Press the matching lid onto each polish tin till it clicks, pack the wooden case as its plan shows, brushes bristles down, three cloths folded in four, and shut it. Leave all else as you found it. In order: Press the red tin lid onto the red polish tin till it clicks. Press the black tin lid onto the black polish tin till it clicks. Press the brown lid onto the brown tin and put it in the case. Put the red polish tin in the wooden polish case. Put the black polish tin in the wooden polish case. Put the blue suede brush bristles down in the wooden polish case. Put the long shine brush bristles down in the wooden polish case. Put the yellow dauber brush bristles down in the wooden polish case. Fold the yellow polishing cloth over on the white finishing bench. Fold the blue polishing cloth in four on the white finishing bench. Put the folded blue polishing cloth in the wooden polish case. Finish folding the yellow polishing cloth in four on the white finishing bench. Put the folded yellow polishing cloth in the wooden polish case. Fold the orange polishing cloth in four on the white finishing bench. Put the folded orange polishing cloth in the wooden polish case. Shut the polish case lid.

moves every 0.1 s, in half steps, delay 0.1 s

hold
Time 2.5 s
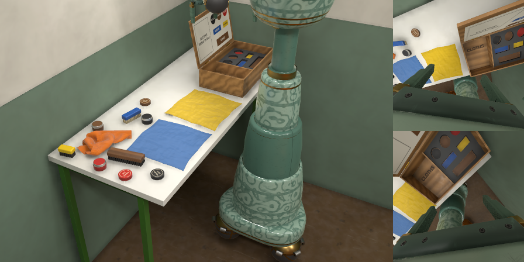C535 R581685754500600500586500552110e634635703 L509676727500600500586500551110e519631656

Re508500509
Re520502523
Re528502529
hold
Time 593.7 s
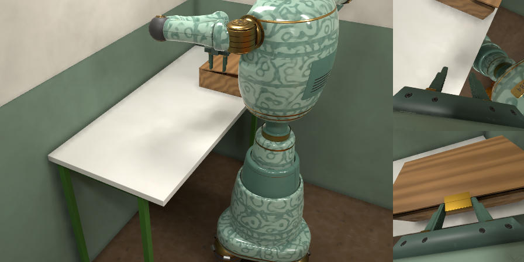C535 R583740755433566535547500588060e670653747 L523714675499600500592500461050e467649631

R503510500500500500500
hold
hold
R500500500
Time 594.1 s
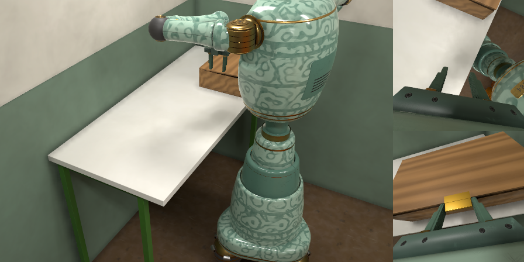C535 R583742755433565535547500588060e669654747 L523714675499600500592500461050e467649631

hold
hold
R500502500
R502504501
R502506501
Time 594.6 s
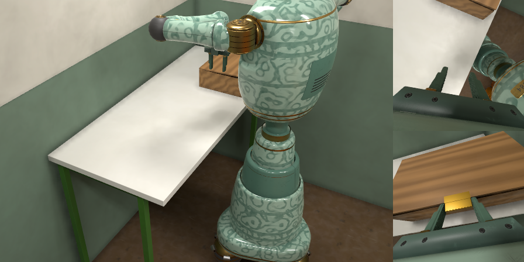C535 R583743755433565536547500588060e669655748 L523714675499600500592500461050e467649631

R502506501
R500506500
R500508500
R500508500
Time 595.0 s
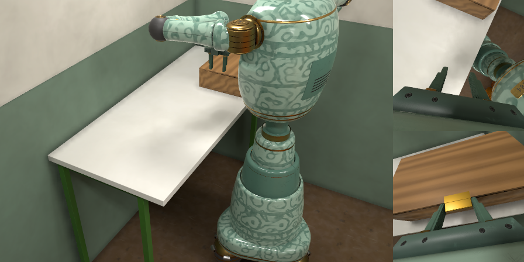C535 R583745755433565536547500588060e668656748 L523714675499600500592501461050e467649631

R500506500
R500498500
hold
hold
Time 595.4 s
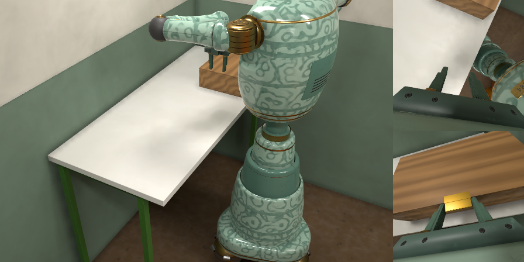C535 R583745755433565535547500588060e668656748 L523714675499600500592500461050e467649631

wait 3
R500500500
R500504500
R502506501
R502510501
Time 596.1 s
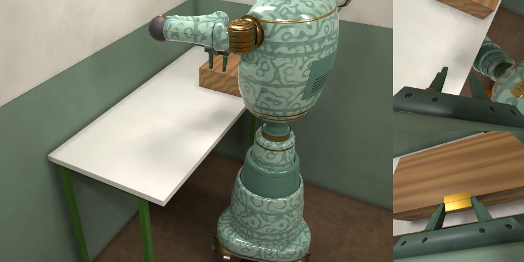C535 R583745755433565536547500588060e668656748 L523714675499600500592501461050e467649631

hold
hold
hold
hold
R503510500
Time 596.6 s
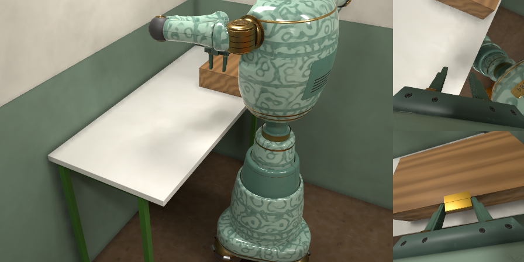C535 R583745755433565536547500588060e668657748 L523714675499600500592500461050e467649631

hold
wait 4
R502510501
hold
hold
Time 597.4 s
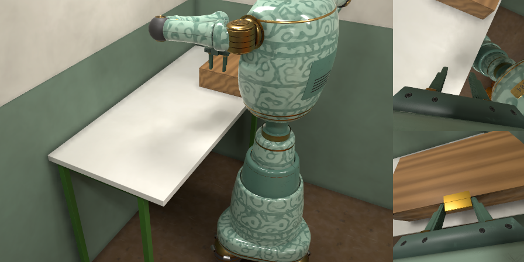C535 R583746755433565536547500588060e668657748 L523714675499600500592501461050e467649631

hold
R500500500500500500500
hold
hold
hold
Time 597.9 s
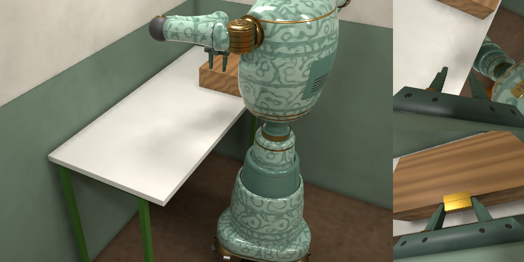C535 R583746755433565536547500588060e668657748 L523714675499600500592500461050e467649631

R501498498
hold
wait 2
R500500500500500500510
hold
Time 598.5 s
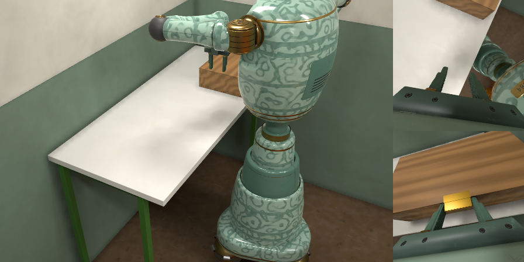C535 R583746755433565536547500588065e668657748 L523714675499600500592500461050e467649631

hold
hold
R501498498500500500512
hold
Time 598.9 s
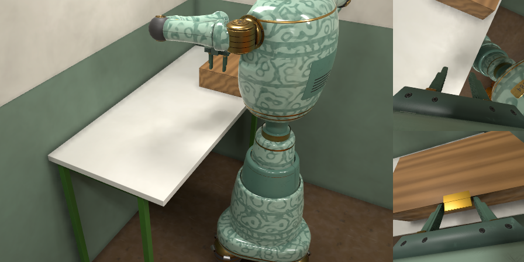C535 R583746755433565536547500588081e668657748 L523714675499600500592500461050e467649631

hold
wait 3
R498500499
R497502500498500499500
hold
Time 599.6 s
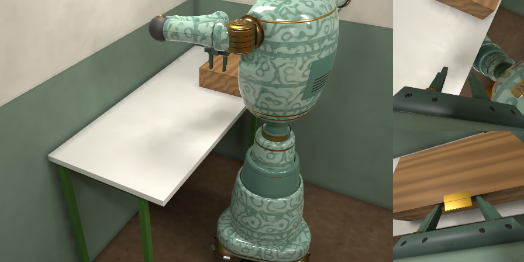C535 R583746755433565535547500588082e668657748 L523714675499600500592500461050e467649631

hold
R500498500
R503496500
R504492498
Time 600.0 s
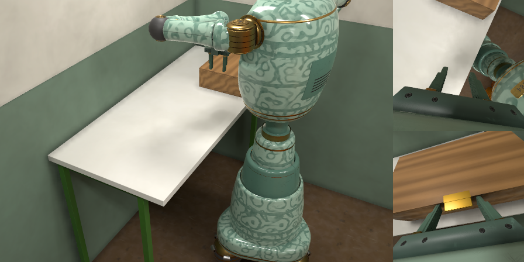C535 R583746755433565535547500588082e668657748 L523714675499600500592500461050e467649631

R507478495
R508462494
R504448498500500497500
R494442500498500493500
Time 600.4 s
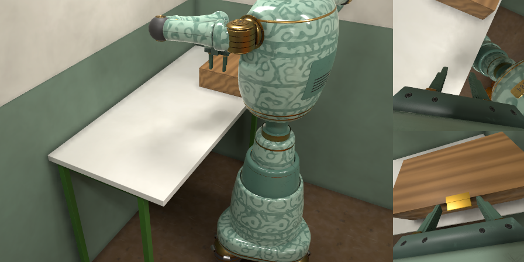C535 R584737754434566535547500588082e671651746 L523714675499600500592500461050e467649631

R485442503495500488500
R475446505493500486500
R471448507492500488500
R471448507492500485500
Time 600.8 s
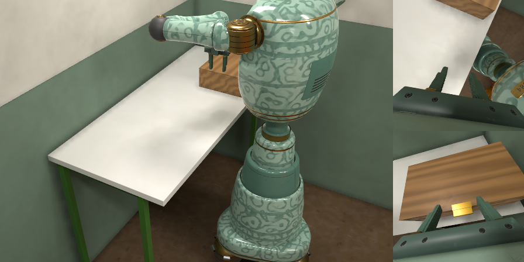C535 R579726756441574532547500588082e673646745 L523714675499600500592500461050e467649631

R471448507492500485500
R471448507492500485500
R471448507492500485500
R472450505492500485500
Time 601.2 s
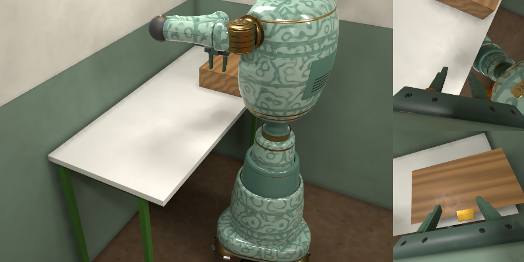C535 R573715757449582528547499588082e670647748 L523714675499600500592501461050e467649631

R475454505492500488500
R478460505493500489500
R485470503494500492500
R490482499497500495500
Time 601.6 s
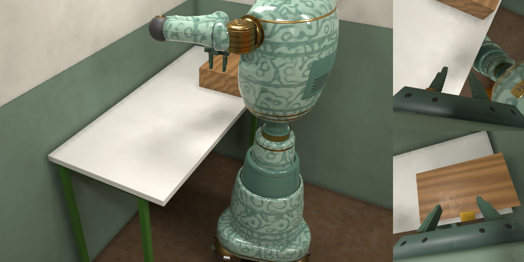C535 R569708758455586524547500588082e666649751 L523714675499600500592501461050e467649631

R496492499
hold
hold
hold
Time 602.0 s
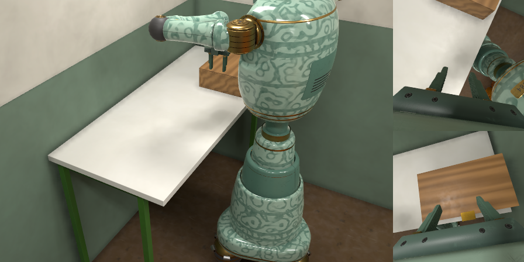C535 R569707758456586524547499588082e665649752 L523714675499600500592500461050e467649631

hold
hold
hold
hold
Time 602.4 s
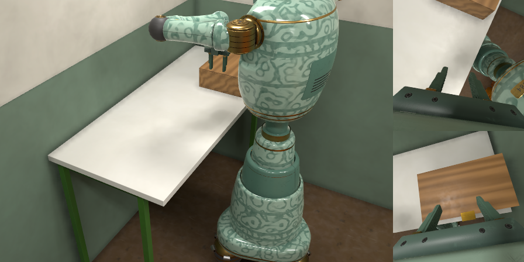C535 R569707758456586524547499588082e665649751 L523714675499600500592500461050e467649631

hold
hold
hold
hold
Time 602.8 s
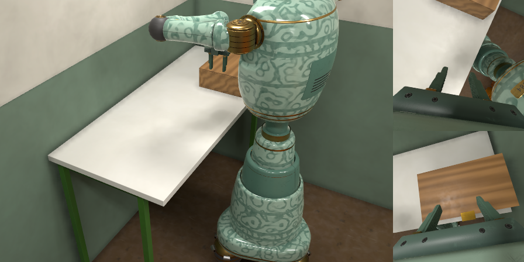C535 R569707758456586524547499588082e665649751 L523714675499600500592500461050e467649631

done
